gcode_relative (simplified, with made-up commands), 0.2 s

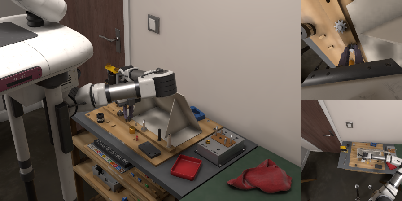R 627 88 53, 0 0 -100, 96 -28 0, 17. Base. Camera -409 -1055 1018, 63 60 -50, 69 -72 0

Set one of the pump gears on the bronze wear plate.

G91 G1 X0.0 Y0.0 Z0.0 A0.0 B0.0 C0.0 S0.0
